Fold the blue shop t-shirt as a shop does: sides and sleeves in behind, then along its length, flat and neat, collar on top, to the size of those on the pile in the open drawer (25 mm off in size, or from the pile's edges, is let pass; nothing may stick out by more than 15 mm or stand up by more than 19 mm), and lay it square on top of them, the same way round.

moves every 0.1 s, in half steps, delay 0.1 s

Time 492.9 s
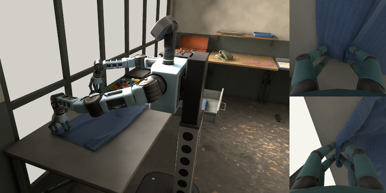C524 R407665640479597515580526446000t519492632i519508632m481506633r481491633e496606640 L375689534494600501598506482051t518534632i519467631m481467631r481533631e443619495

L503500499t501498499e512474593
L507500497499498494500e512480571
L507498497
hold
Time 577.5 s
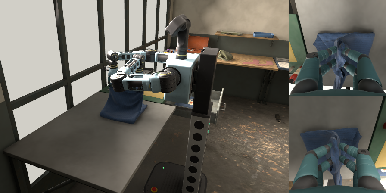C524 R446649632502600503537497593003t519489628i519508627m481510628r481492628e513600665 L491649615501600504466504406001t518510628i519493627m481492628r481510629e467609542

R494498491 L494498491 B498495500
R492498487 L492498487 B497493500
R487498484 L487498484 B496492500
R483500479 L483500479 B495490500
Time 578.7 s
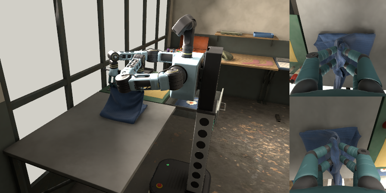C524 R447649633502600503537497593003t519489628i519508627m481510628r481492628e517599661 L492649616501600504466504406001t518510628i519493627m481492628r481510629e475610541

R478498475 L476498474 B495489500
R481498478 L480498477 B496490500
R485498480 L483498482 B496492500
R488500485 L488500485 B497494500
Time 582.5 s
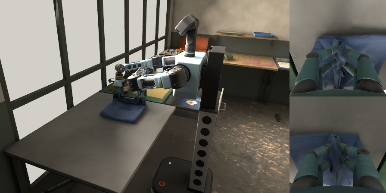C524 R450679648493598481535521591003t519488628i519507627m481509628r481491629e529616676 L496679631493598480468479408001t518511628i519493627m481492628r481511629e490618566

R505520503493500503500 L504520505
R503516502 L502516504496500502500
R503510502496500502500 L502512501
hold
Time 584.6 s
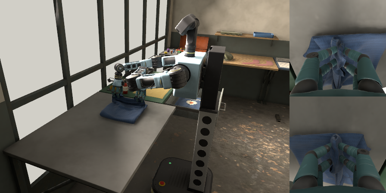C524 R449676643493598481536520591002t519488628i519507627m481509628r481491629e527614673 L494676626493598480467479408001t518511628i519493627m481493628r481511629e486617561

R497500486 L497502483
R500504493497502501500 L498506492498500499500
R502510497 L502510497497500501500
R504514501496500502500 L502514501496500502500
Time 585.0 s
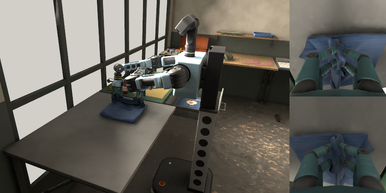C524 R448677642492598480537521591002t519488628i519507627m481509628r481491629e526614672 L493677624493598480466479408001t518511628i519493627m481493628r481511629e486617560

R505518503496500502500 L503518502496500502500
R504520505496500502500 L502520504496500502500
R503522507496500502500 L504522505496500502500
R504522508496500502500 L503522507496500502500
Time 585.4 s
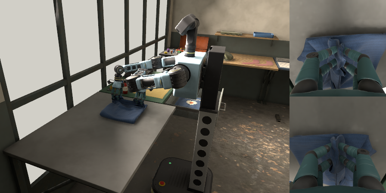C524 R448680642491597478537523590002t519488628i519507627m481509628r481491629e527616673 L493680625492597478467476409001t518511628i519493627m481493628r481511629e487618562

R504520508496500502500 L504520508496500502500
R504512505496500502500
R503506502 L503508502
hold
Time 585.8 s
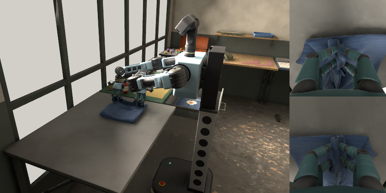C524 R448682643490597476536526590002t519488628i519507627m481509628r481491629e528618673 L494682626491597476467474409001t518511628i519493627m481493628r481511629e489619564

Rm500467477
hold
L501498498
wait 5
R501492498 L501492498
R501484498 L503484499
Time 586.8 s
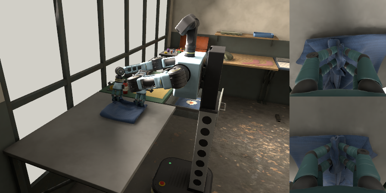C524 R449683643490597476536526590002t519488628i519507627m481509628r481491629e528618674 L494682626491597476467474409001t518511628i519493627m481493628r481511629e489619564

R503476499 L503478499
R503472499 L503474499497500501500
R504468498 L501470498
R502466497497500501500 L500466500
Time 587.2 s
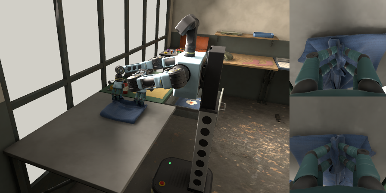C524 R449679644490597476536526590002t519488628i519507627m481509628r481491629e528616675 L494679626491596475467474409001t518511628i519493627m481493628r481511629e488618564

R501462498 L500464500
R501462498 L501462498
R501460498 L503460499497500501500e494466506
R502458497497498501500 L501458498e493458507
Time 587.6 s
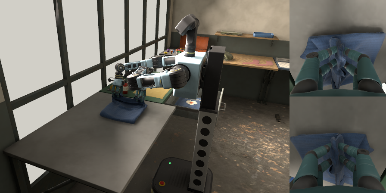C524 R448674643490596475536527589002t519488628i519507627m481509628r481491629e528614676 L494674626491596475467473410001t518511628i519493627m481493628r481511629e488615565

R502456494 L501456496e491450506
R500454490 L500454490497498501500e490448500
R497452483 L497454483e487448494
R496450478497500501500 L493452478497498501500e486450485
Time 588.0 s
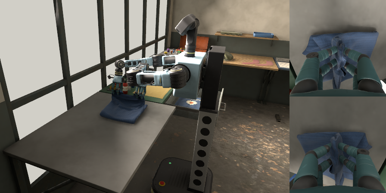C524 R448667643490596474535528589002t519488628i519507627m481509628r481491629e528611677 L494667626490596473467472410001t518511628i519493627m481493628r481511629e486607565

R493450471 L492452473e485450480
R491452467496498502500 L490452469497498501500e486454478
R490454464 L490452464
R490458462 L490456462496500502500t500477487e489450473
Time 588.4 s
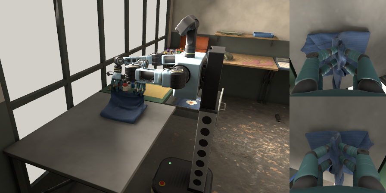C524 R447660639490596472535529589002t519488628i519507627m481509628r481491629e526608675 L492660622490596473468471410001t518511628i519493627m481493628r481511629e483599561

R490460462497500501500 L489460463e489454473
R489464463 L489464463494500501500e492450476
R490468462496500502500 L489468463e494454474
R490470462 L487470462e493462471
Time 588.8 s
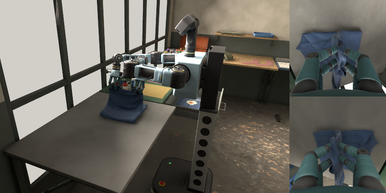C524 R445654633490595471535531589002t519488628i519507627m481509628r481491629e524606671 L490653616489595471468469410001t518511628i519493627m481493628r481511629e482592557

R488472461 L487474462e492470468
R488474461 L488476461497500501500e491482467
R488478461497500501500 L488478461e491488467
R488478461 L488480461497500501500e492488468
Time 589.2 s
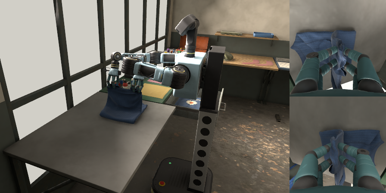C524 R442650627489595470534532588002t519488629i519507627m481509628r481491629e521603666 L488649610489595470468468411001t518511628i519493627m481493628r481511629e480588552

R489482463 L489482463497500501500e494484469
R490484464498500503500 L489484463e496482471
R492486466 L489486466497500501500e497478472
R492488468 L491488467e499476473
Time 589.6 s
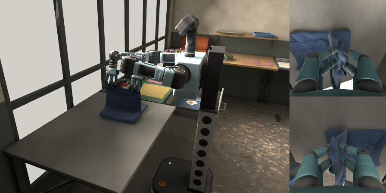C524 R440647621489594469534533588002t519488629i519507627m481509628r481491629e520602660 L486647604489594469468467411001t518511628i519493627m481493627r481511629e479585546

R491490470 L491490470e500480476
R494490474 L492492473497498501500
R496494481 L493494481
L498496489
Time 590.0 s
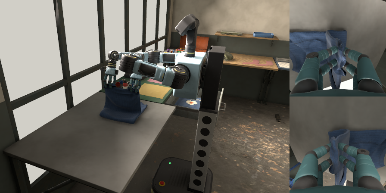C524 R438645616488594469534534588002t519488629i519507627m481509628r481491629e518600656 L484645600489594468469466411001t518511628i519493627m481493627r481511629e479582543

Lr500463473
R503498499
hold
hold
hold
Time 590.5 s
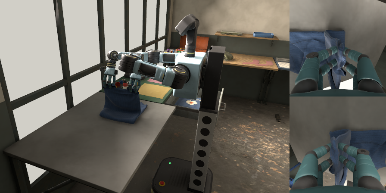C524 R438645616488594469534534588002t519488629i519507627m481509628r481491629e518600655 L484645599489594467469466411001t518511628i519493627m481493627r481511630e479582542

hold
R504498501
R506498502 L503498502
hold
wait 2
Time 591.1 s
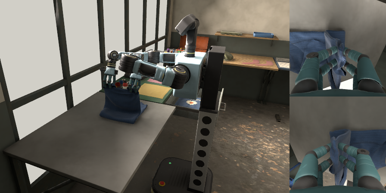C524 R438645616488594469534534588002t519488629i519507627m481509628r481491629e518600656 L484645599489594467469466411001t518511628i519493627m481493627r481511630e479582542

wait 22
R503492499 L503494499502500501500
R504486501 L503486499503500499500
R504478501501500498500 L503478499504500501500
R504472501504500498500 L503474499506500499500
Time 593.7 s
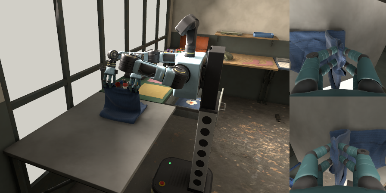C524 R438644616488594469534533588002t519488629i519507627m481509628r481491629e518600656 L484643599489594469469467411001t518511628i519493627m481493627r481511629e479581542

R504468501 L503470499
R504466501504500498500 L503468499506500499500
R504470501504500498500 L503472499i500531478
R504474501 L504476501504500498500
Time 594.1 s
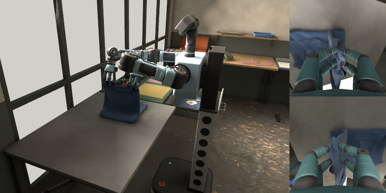C524 R439639616489595471534531589002t519488629i519507627m481509628r481491629e518596653 L484639599490595471469470410001t518511628i519493627m481493628r481511629e479580540

R504482501503500499500 L504484501
L503490499
hold
hold
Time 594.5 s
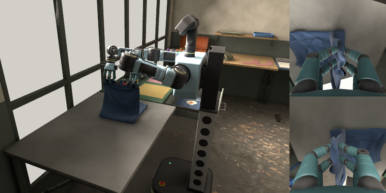C524 R439637616490595472535530589002t519488629i519507627m481509628r481491629e518595652 L484637599491596472469471410001t518511628i519493627m481493628r481511629e479579539

hold
hold
B500503500
B500513500
B500527500
